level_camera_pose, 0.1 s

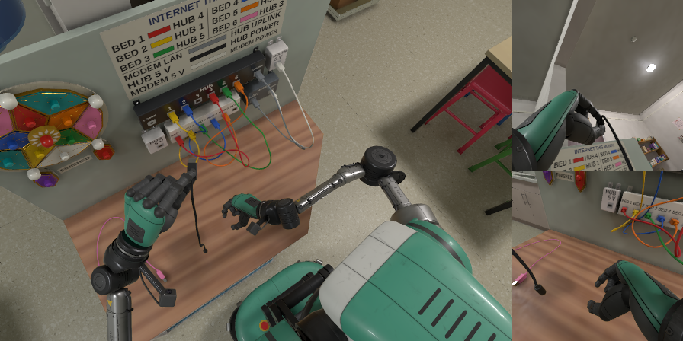R 12 982 252, -38 88 -28, -61 -1 79, 17, tips 15 25 124, 15 69 126, 7 44 74, -10 40 66, -22 39 60. L -63 524 205, 59 -1 81, 1 100 1, 1, tips 14 -35 124, 16 -57 125, 6 -45 62, -10 -43 56, -22 -42 50. Base. Camera 1099, 9 92 39, 100 -9 0
R503746313462588472439499579017t500500500i500500500m500500500r500500500l500500500 L484631301559499581501600501001t500500500i500500500m500500500r500500500l500500500 B500500500

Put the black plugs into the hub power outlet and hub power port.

R495745306471589466422498563017 L484631301559499581501600501000t503486496i502512496
